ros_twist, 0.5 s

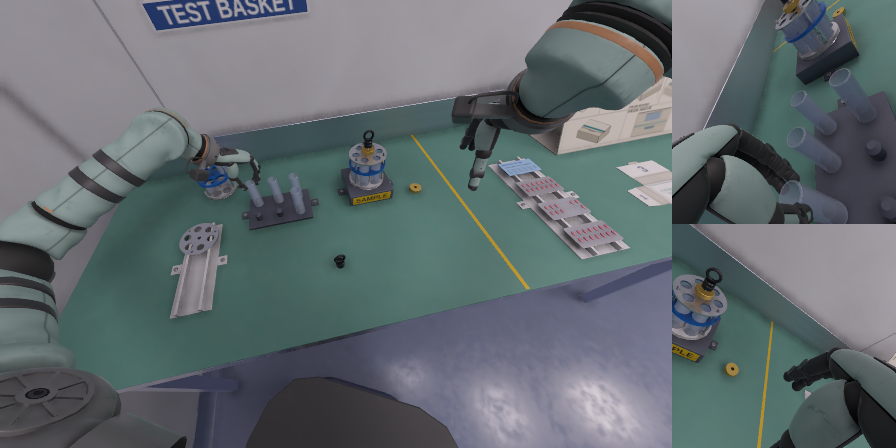R 527 -99 230, 0 0 -100, 100 0 0, 81, tips 13 -10 103, 18 89 104, 3 90 105. L 551 360 88, 0 0 -100, -87 49 0, 18, tips 12 -22 105, 18 -53 106, 4 -54 106. Base. Camera 197 23 465, 57 19 -80, 24 -97 -6

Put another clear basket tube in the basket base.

right_twist: {linear: {x: 0.000, y: 0.000, z: 0.000}, angular: {x: 0.00, y: 0.00, z: 0.00}}
right_gripper: {position: 0.081}
right_thumb: {thumb_x: 0.000, thumb_y: 0.000, thumb_z: 0.000}
right_index: {index_x: 0.000, index_y: 0.000, index_z: 0.000}
right_middle: {middle_x: 0.000, middle_y: 0.000, middle_z: 0.000}
left_twist: {linear: {x: 0.004, y: 0.046, z: 0.099}, angular: {x: 0.00, y: 0.00, z: -0.03}}
left_gripper: {position: 0.004}
left_thumb: {thumb_x: 0.000, thumb_y: 0.000, thumb_z: 0.000}
left_index: {index_x: 0.000, index_y: 0.000, index_z: 0.000}
left_middle: {middle_x: 0.000, middle_y: 0.000, middle_z: 0.000}
cmd_vel: {linear: {x: 0.000, y: 0.000}, angular: {z: 0.000}}
